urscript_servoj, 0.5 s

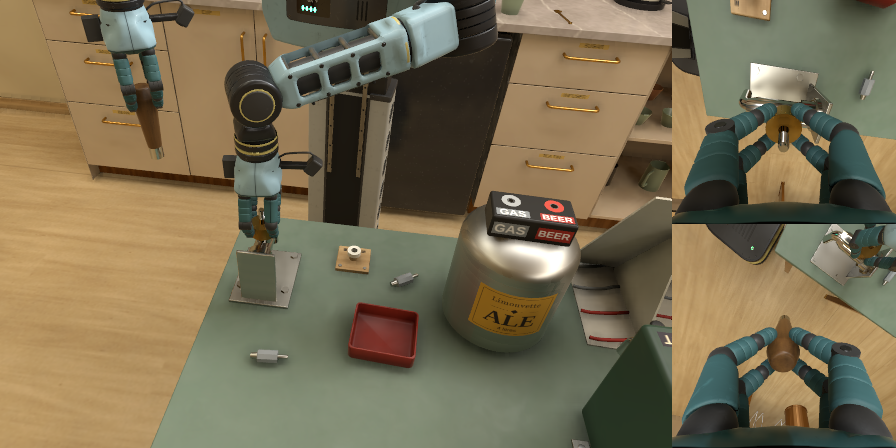R joints 94 48 -77 100 -84 105 -165, 475 -205 1107, 0 0 -100, 79 62 0, 11, tips 19 -14 130, 19 13 130, -19 12 130, -19 -13 130. L joints 95 5 -109 67 -78 75 74, 524 -6 948, 0 0 -100, 96 26 0, 14, tips 19 15 131, 19 -15 130, -19 -16 131, -19 15 130. Torso joints 738. Camera 1074 231 1464, -74 -16 -65, -25 97 4
servoj([1.6447, 0.8404, -1.3479, 1.7495, -1.4712, 1.8296, -2.8820]) # right
rq_move(230) # right
set_thumb([0.019, -0.014, 0.130]) # right
set_index([0.019, 0.013, 0.130]) # right
set_middle([-0.019, 0.012, 0.130]) # right
set_ring([-0.019, -0.013, 0.130]) # right
servoj([1.6623, 0.0889, -1.9035, 1.1617, -1.3536, 1.3119, 1.2950]) # left
rq_move(224) # left
set_thumb([0.019, 0.015, 0.131]) # left
set_index([0.019, -0.015, 0.130]) # left
set_middle([-0.019, -0.016, 0.131]) # left
set_ring([-0.019, 0.015, 0.130]) # left
set_torso([0.738])

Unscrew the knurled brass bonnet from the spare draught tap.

rq_move(254) # right
set_thumb([0.018, -0.007, 0.126]) # right
set_index([0.021, -0.001, 0.124]) # right
set_middle([-0.017, 0.000, 0.125]) # right
set_ring([-0.017, 0.000, 0.124]) # right
servoj([1.6974, 0.0768, -1.9579, 1.1627, -1.2968, 1.2809, 2.5083]) # left
rq_move(255) # left
set_thumb([0.018, 0.004, 0.126]) # left
set_index([0.019, -0.002, 0.125]) # left
set_middle([-0.019, -0.001, 0.125]) # left
set_ring([-0.019, 0.002, 0.125]) # left
